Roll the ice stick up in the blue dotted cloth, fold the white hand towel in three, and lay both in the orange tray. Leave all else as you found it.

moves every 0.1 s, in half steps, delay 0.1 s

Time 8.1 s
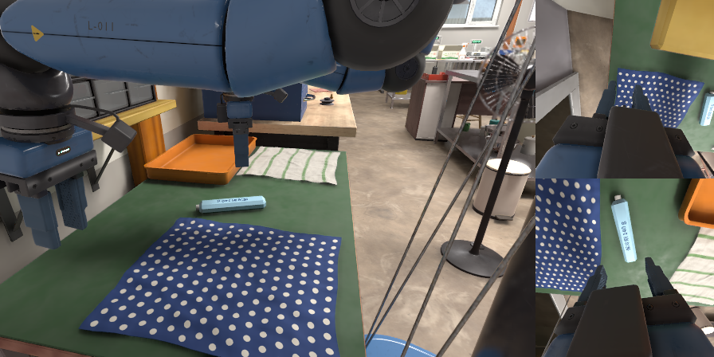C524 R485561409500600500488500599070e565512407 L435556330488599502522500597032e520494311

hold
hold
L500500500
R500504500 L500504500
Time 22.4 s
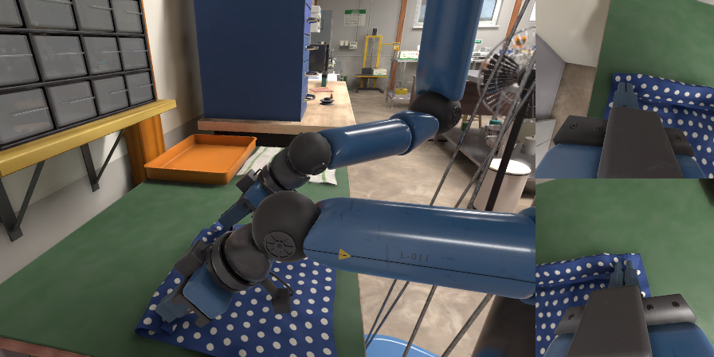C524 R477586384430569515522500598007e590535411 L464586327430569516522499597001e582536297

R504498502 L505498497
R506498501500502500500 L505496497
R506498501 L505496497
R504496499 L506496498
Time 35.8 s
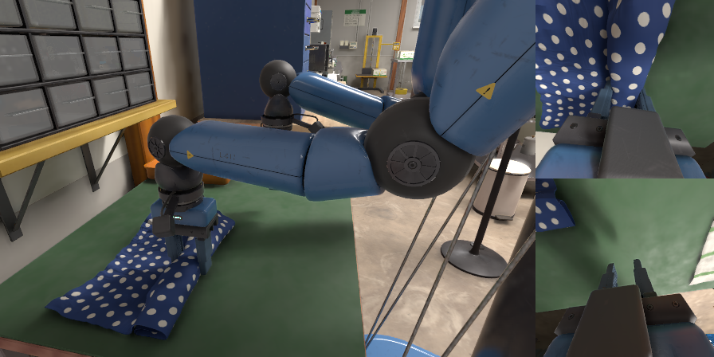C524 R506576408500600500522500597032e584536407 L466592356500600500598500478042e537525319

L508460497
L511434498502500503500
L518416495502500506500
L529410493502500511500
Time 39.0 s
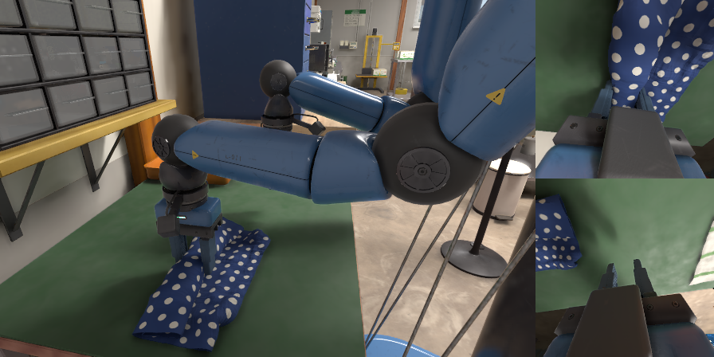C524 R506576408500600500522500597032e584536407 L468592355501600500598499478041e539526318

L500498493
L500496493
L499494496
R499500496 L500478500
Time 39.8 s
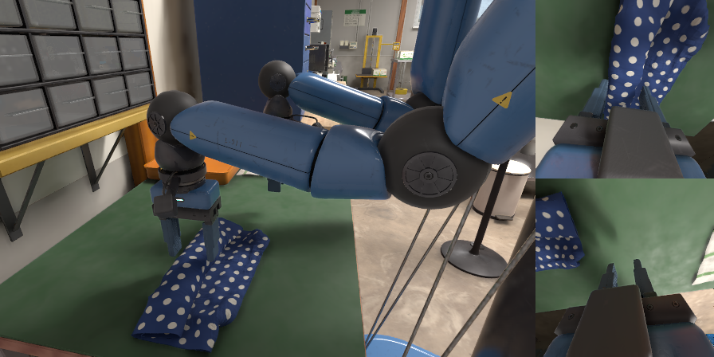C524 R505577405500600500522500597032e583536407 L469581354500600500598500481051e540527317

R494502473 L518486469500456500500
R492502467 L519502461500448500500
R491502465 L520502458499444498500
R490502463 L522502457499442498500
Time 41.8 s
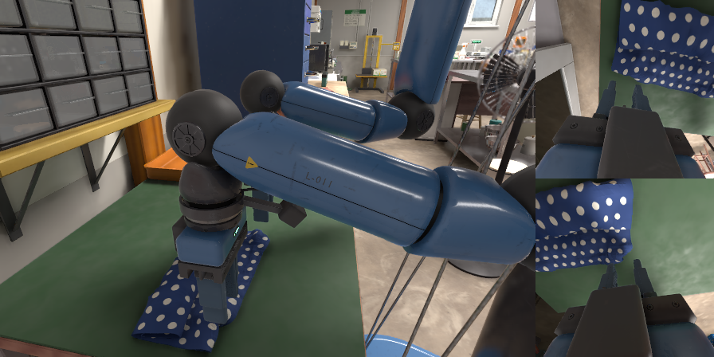C524 R498579379500600500522500597032e573535404 L485579322500600500522500598032e561535303

R505524482 L507522524
R506536472 L512534535
R504544471 L513540542
R504544478 L513542534
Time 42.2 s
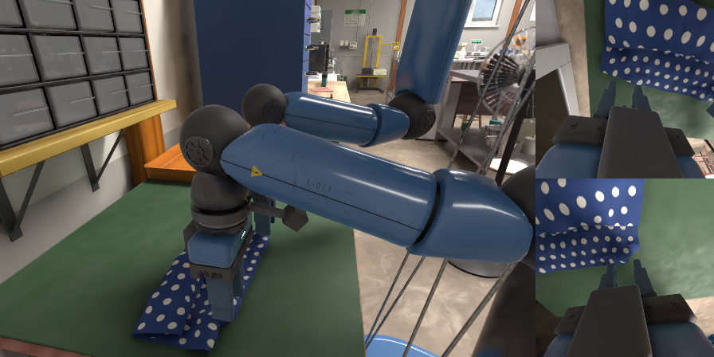C524 R499585374500600500522500597032e573535403 L487585328500600499522501598032e562535303

R503538486 L508540523
R502530492 L505536511
R499524496500500500492 L502528503503500501492
R501514497 L501514502
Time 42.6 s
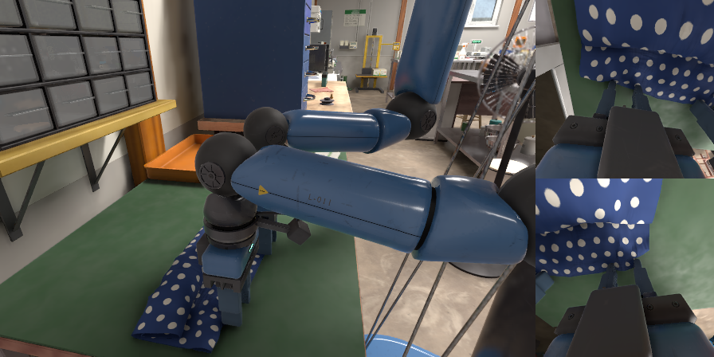C524 R500593372500600500522500597033e573535403 L488593332500600500522500598032e563535304

R499510496500500500490 L502510503500500500490
R498510494 L502510506
R498510494 L503510508501500497490
R499510496498500497490 L502510506502500496490
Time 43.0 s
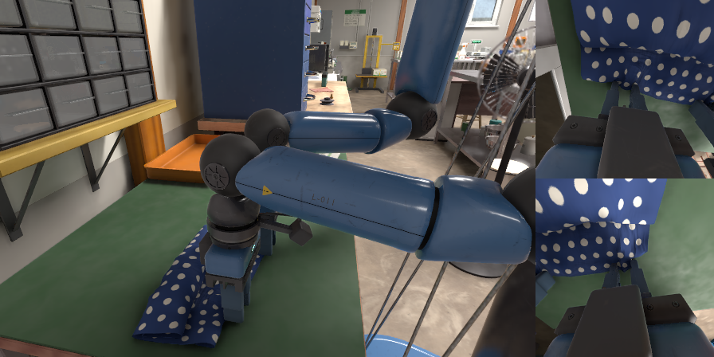C524 R499593370499600501523499597023e573535403 L489593333498600499522501598015e563535304

R499510496498500497490 L503510505502502496494
R499510496499500498493 L503510505501502497494
R500510493499498498493 L503510505
R500510493499498498493 L503510505
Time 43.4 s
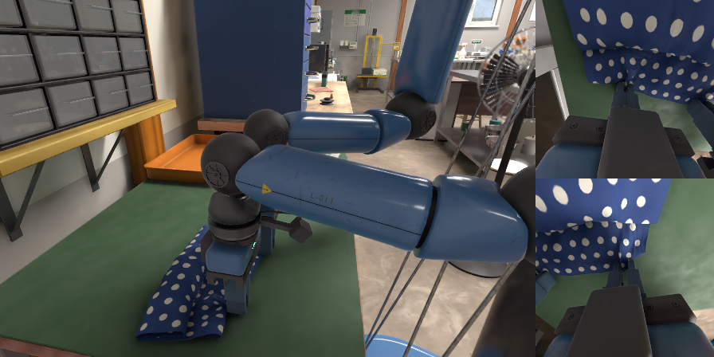C524 R499593369499600501523499597013e572535402 L489593334498600500522501597004e563535304

R498510494 L503510505
hold
R500510500498500497495
hold
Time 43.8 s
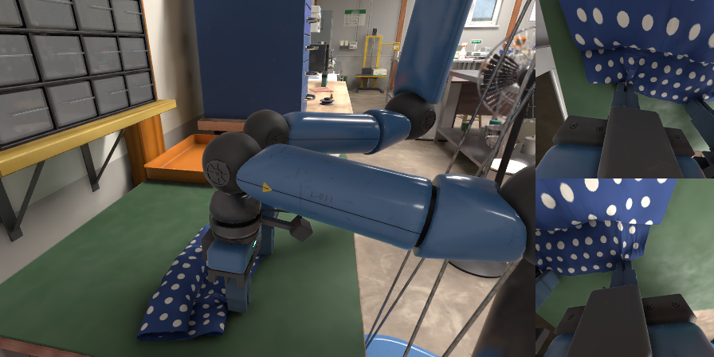C524 R499593368499600501522500598002e572535402 L489593335498600500522501598004e563535304

R500512500
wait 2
R492494506 L494494499
R482476512 L484474498
R463456517 L467452501501500497495
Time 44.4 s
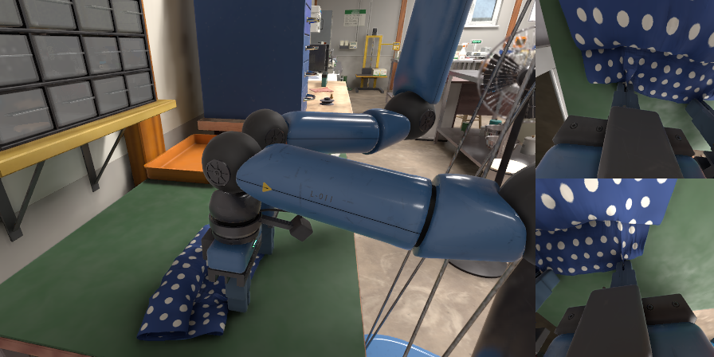C524 R498592369500600500522500598002e570535402 L488592335499600500522500597003e562535305

R455444518 L455440501
R446444519 L446444505
R440454521 L439456509
R433472523 L433474511
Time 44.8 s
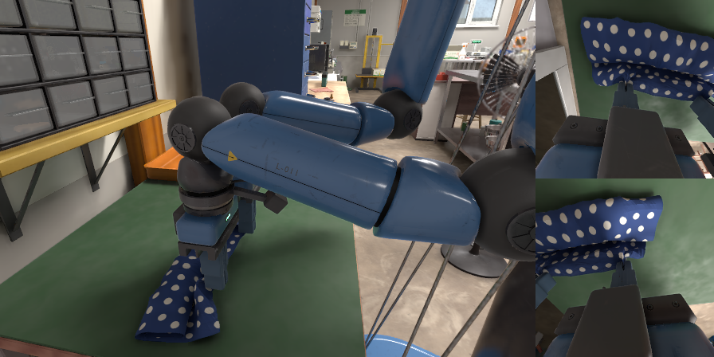C524 R487580372500600499522501598002e560533399 L478580336500600501523499597002e550532309

R432492521 L432492509
R438512519 L436512509
R446526519 L444526506
R458530516 L456530506
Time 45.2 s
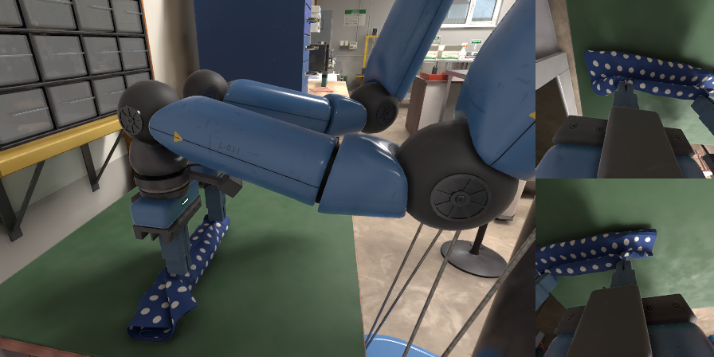C524 R474579375500600499522501598002e550530398 L465579339501600501523499597002e540528312

R468526514 L466526503
R483516511 L482514498
hold
L498502494
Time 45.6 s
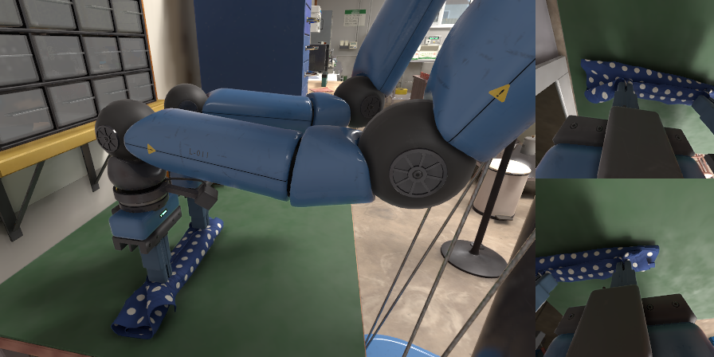C524 R467584377500600499522501598002e544527397 L458584341501600501523499597002e533524314

R503502505
hold
hold
hold
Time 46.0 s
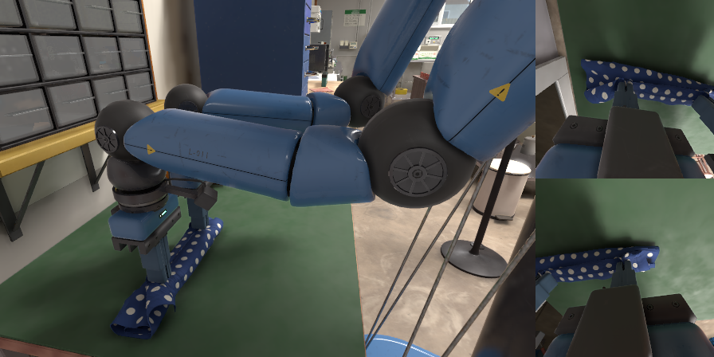C524 R467584377500600499522501598002e544527397 L458584341501600501523499597002e533524314

hold
R502500506503502501523 L498498494498498501523
R499498506 L497496495
R499496506 L495496496
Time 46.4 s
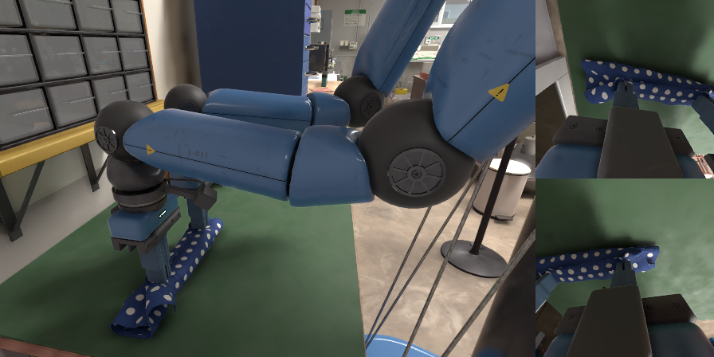C524 R466584377500600499522501598002e544527397 L458584341500600501522499597002e533524314

R498496504 L496496498
R497496502502500499500 L497496499
R496492501 L496492501
R496476501 L495476503
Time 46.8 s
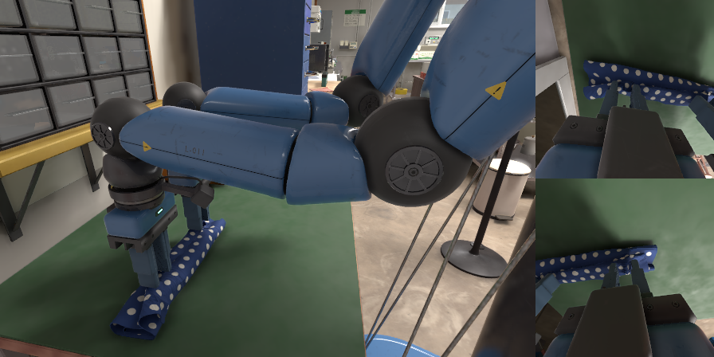C524 R466583378500600500522500597025e543527397 L457583340500600501522499598025e532524314

R498460501500502500515 L499460506500504500515
R512456507500514500500 L517456511500516500500
R527462516500528500500 L539462515500528500500
R544482523500542500500 L563482518500540500500
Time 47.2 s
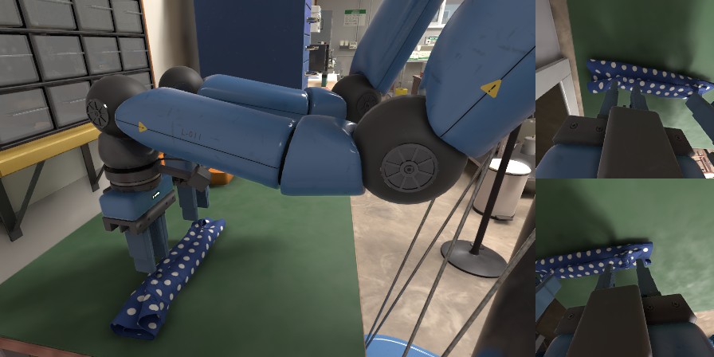C524 R466576379500600500527500596040e543527397 L457576342500600500527499596026e533524314

R558500529500552500500 L580500519500550500500
R565508533500556500500 L588508520500556500500
R567508532500556500500 L588508520500558500500
R567508532500558500500 L588508520500558500500
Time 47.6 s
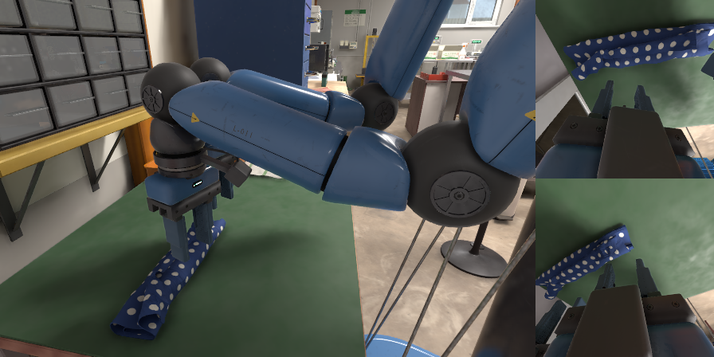C524 R478574385500600500560500580040e554531401 L474574346500600500559500581040e545530313

R565508533500558500500 L588508520499558498500
R564508532502556499500 L588510520499556498500
R562508531502554499500 L585508520500554500500
R555508528500550500500 L576508517500550500500
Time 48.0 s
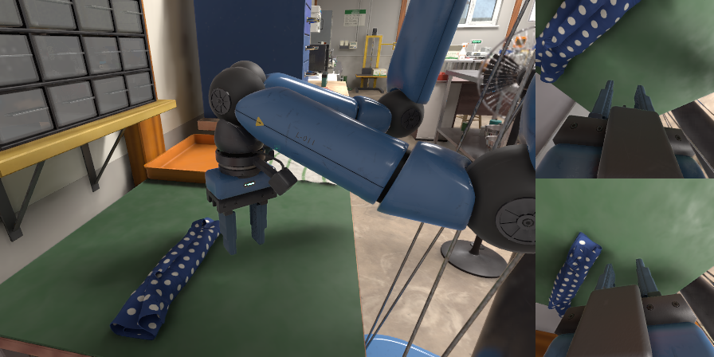C524 R494576393500600500590500543040e573535405 L495576351500600500591500543040e563535308

R547506524500542500500 L565506514500542500500
R536504517500530500500 L545504510502528499500
R522502512500520500500 L529502507501518497500
R508502504 L514502503499510498500
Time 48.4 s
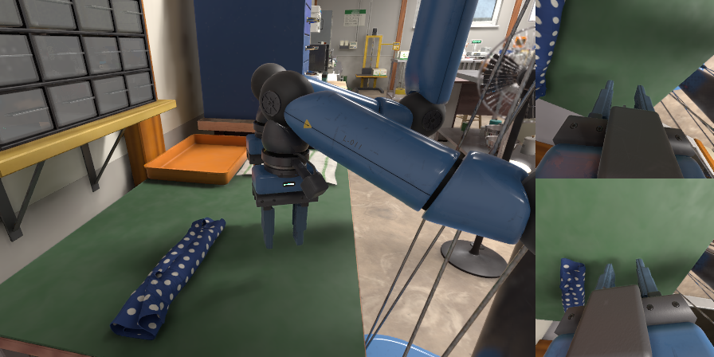C524 R503577398499600500599501517040e580536407 L507577354499600500598501517040e568535305

R501502502
R500500500
hold
B500499499
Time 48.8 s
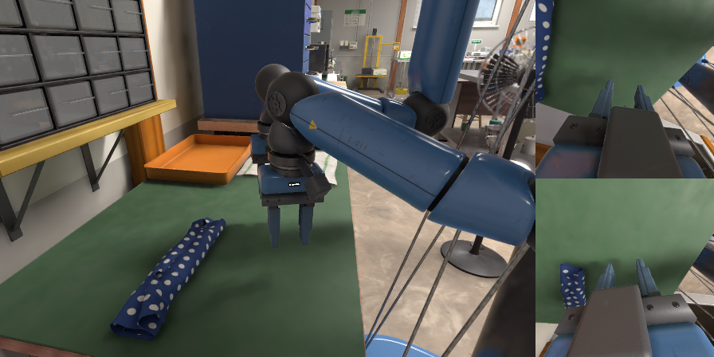C524 R504578398499600500599500513040e582536407 L509578354500600500599500513040e569535304

B500494495
B502485488
B503474479
B504463471
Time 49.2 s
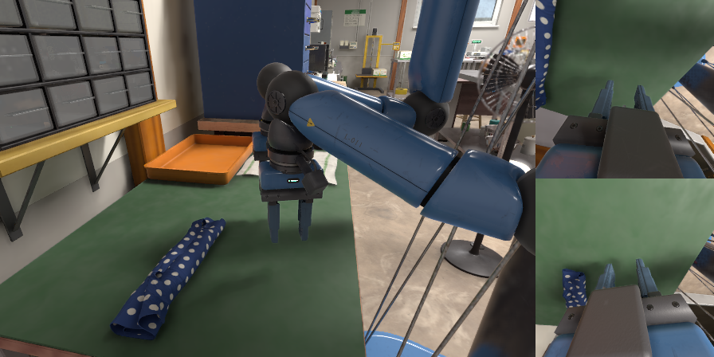C524 R505577407499600501600500510040e583536413 L509578362500600500600500510040e567535311

L499500510 B504454464
B505448459
L502498503500500500500 B505444455
B505442452
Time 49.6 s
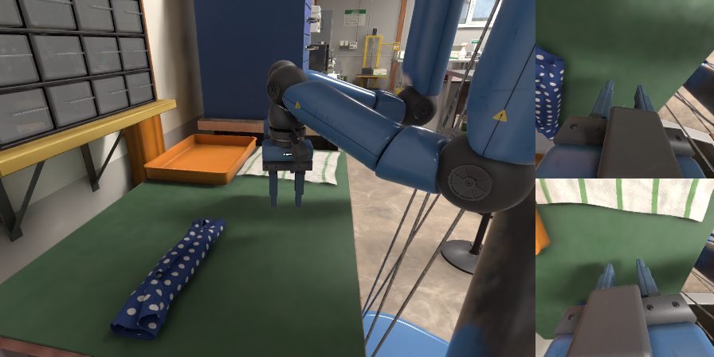C524 R512578441500600500600500497040e591536437 L511578397500600500600500497040e562535338

L502500499 B504442452
B504444454
B504447457
B504452461
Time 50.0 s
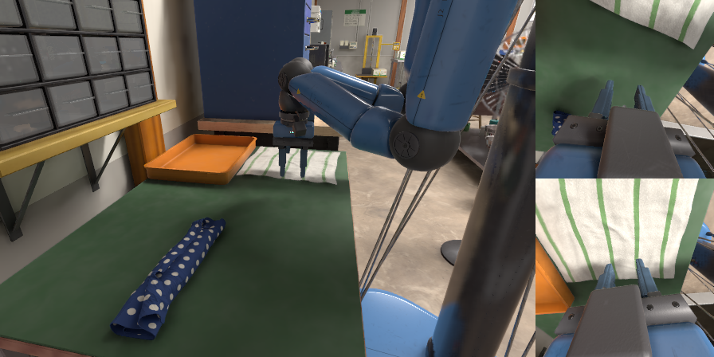C524 R525578474500600500599500485040e600536457 L517578430500600500599500485040e561535361

B504460467
B504469474
B503479482
B501489491
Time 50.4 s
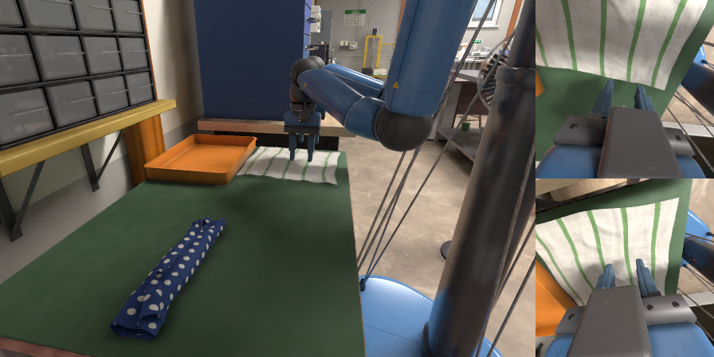C524 R537578499499600500597501475040e612536476 L526578456500600500597500475040e562535386

hold
hold
hold
hold
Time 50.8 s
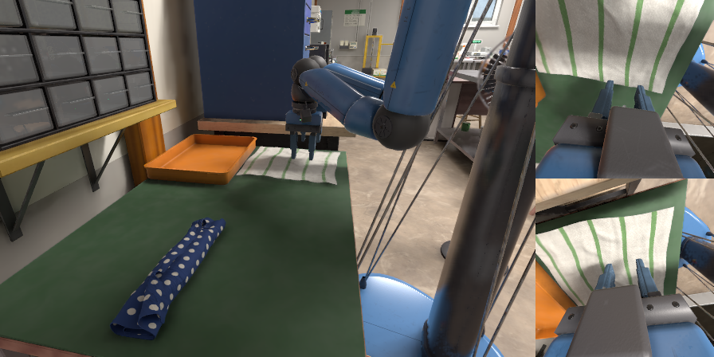C524 R537578498500600500597501475040e613536477 L526578456500600500597500475040e562535387

hold
hold
hold
hold
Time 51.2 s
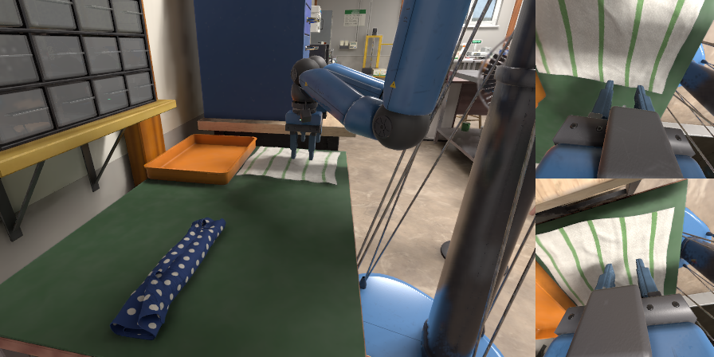C524 R537578499500600500597500475040e613536477 L526578457500600500597500475040e562535387

hold
R500502500 L500502500
R504512507 L503512505
R509526511500502500500 L508526512500502500500
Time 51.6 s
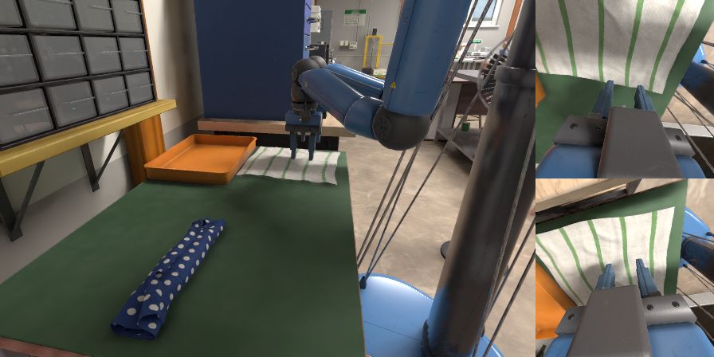C524 R537578499500600500597500475040e613536477 L526578456500600500597500475040e562535387

R513540513500504500500 L513540516
R516548516 L514548517500502500500
R513548513500502500500 L511548512500502500500
R507542507 L506542508500502500500
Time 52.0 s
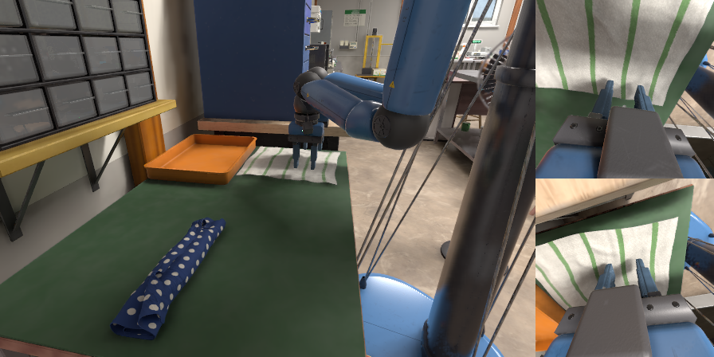C524 R541589502500600500596500473040e616536476 L528589460500600500596500473040e562535388

R502532503 L502532503
R501524502500500500492 L501524502500500500492
R498512501 L500514500
R496508501500500500490 L497510499500500500490
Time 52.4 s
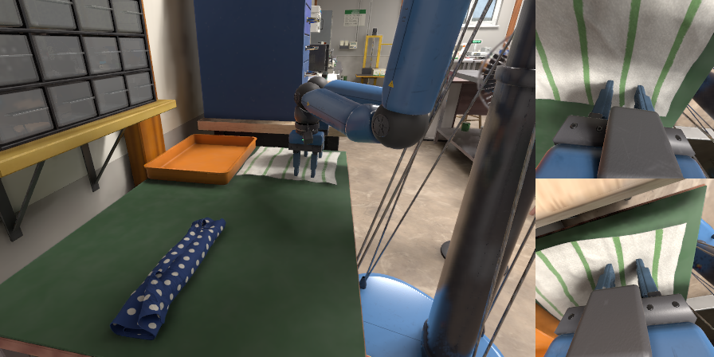C524 R541593503500600500596500473039e616536476 L529593461500600500596500473040e562535388

R494508502500500500491 L496510501
R495508503500500500490 L493510500500500500490
R495508503500500500492 L491510501500500500490
R494508502500500500490 L493510500500500500490
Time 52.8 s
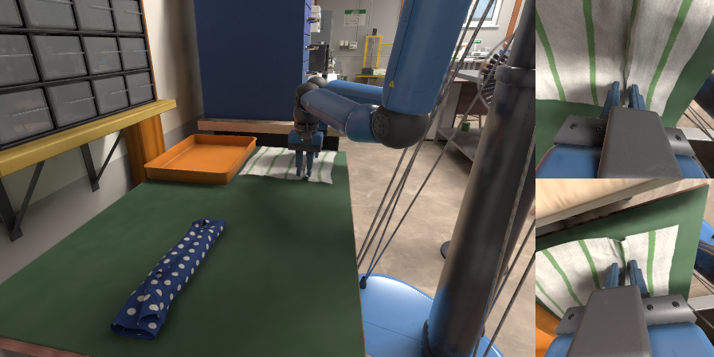C524 R540593503500600500596500473016e615536476 L528593461500600500596500473020e562535389

R494508502 L493510500
R492508503499500498495 L494510499499500498495
R492508503500500500495 L493510500498500501495
R492508503 L491510501498500501500
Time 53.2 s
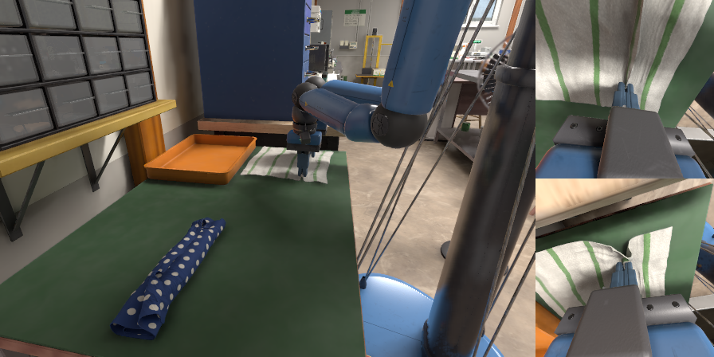C524 R539593503500600500596500473003e614536477 L527593461500600500596500472003e561535389

R494508502 L491510501
R494508502
L494510499500500500500
R497508502
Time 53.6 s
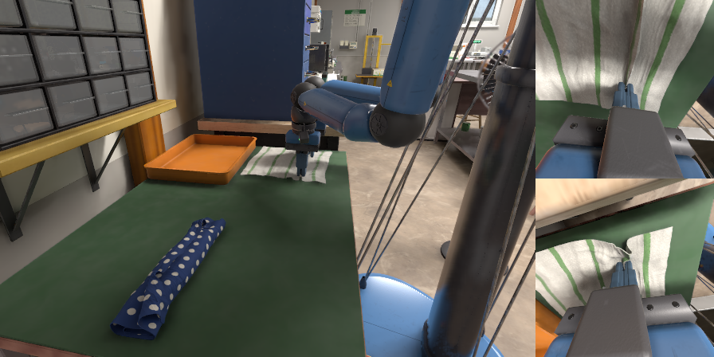C524 R538593503500600500596500473003e613536477 L526593462500600500596500472003e561535390

hold
hold
R493488500499498498500 L496488498500498500500
R490464499499496498500 L497464495500494500500
R484432498499492503500 L497432495501492502500
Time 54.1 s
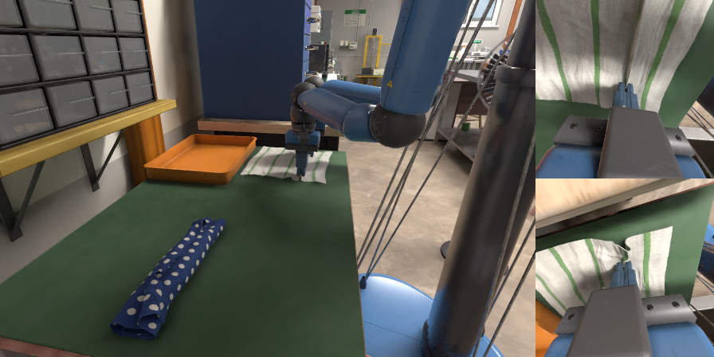C524 R537591504500600500596500474002e612536477 L526591461500600500596500473002e561535389

R485408496501490504500 L498408494501490504500
R486400493504492514500 L497400492502492513500
R484400494505496526500 L493400493505494526500
R485400496508498538500 L489400495507498539500
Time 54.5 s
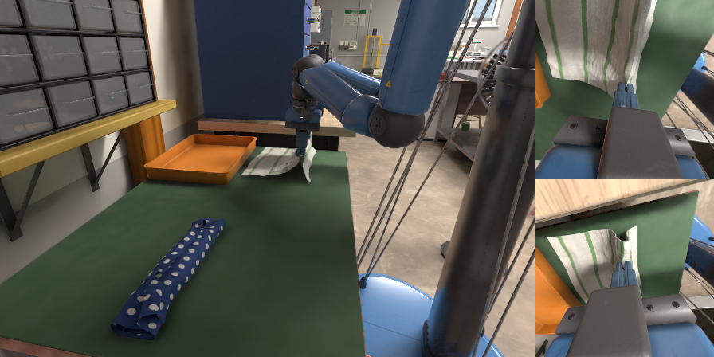C524 R534571503492600502598508479002e612536477 L525571460492600502598508479002e562535389

R486400497509498547500 L486400497508500548500
R486408497509500547500 L485406496511500548500
R486418497509500542500 L488418496509500542500
R491440497508500533500 L491440497505500533500
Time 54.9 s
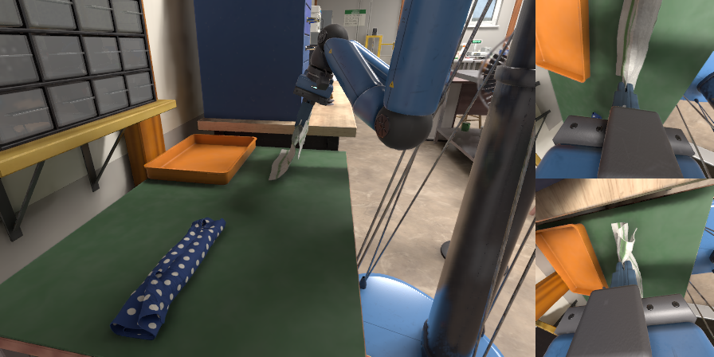C524 R531553502464593507591537481002e619536475 L522553459464593508591537481002e564536387

R493462497504500521500 L492462498503500522500
R496482501502500511500 L494482499502500511500
L498494501
hold
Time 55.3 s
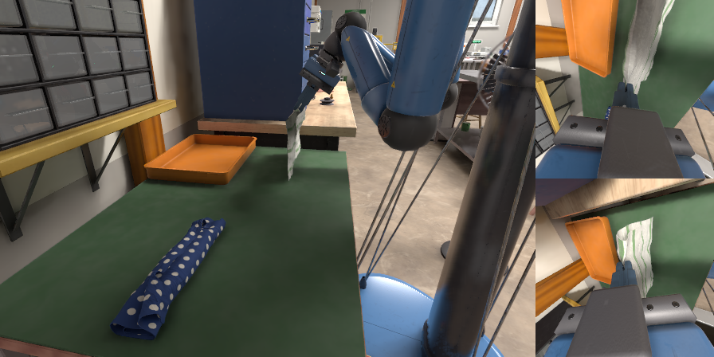C524 R530543502448585510583553483002e624535473 L521543459448585511583553483002e565536386

R500500500
hold
hold
hold
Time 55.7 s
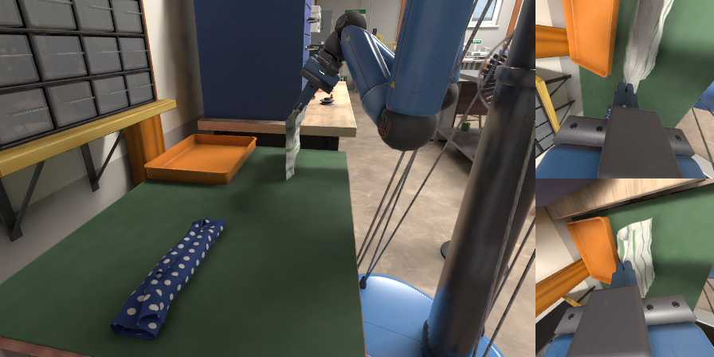C524 R529543502448585511583553483002e624535473 L521543459448585511583553483002e565536386

hold
hold
hold
hold
